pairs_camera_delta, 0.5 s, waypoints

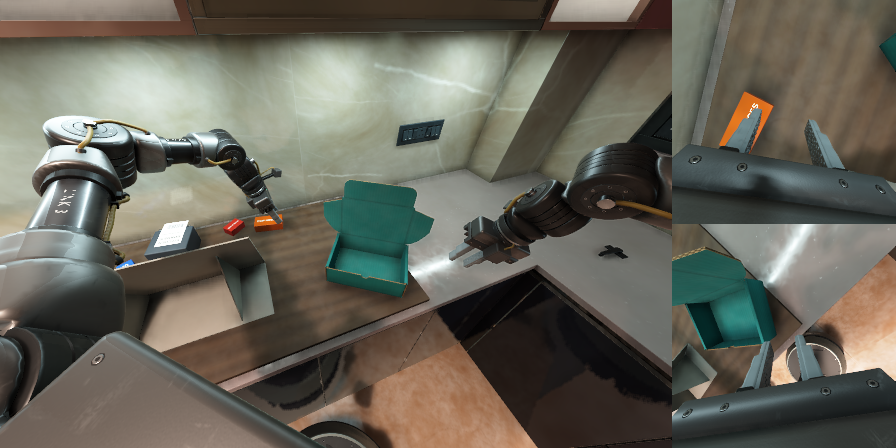R 303 84 541, -29 53 80, 91 42 5, 30. L -213 -34 796, 28 58 77, 42 64 -64, 58. Base. Head 22 42. Camera 615, 0 -74 -67

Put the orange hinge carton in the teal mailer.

R: position x=+0 y=+0 z=+0 rotation rx=-0.1 ry=+0.0 rz=+0.0 | L: position x=-58 y=-17 z=+33 rotation rx=+1.4 ry=+10.9 rz=+9.3 | base forward=+0 left=+0 turn_left=+0.0
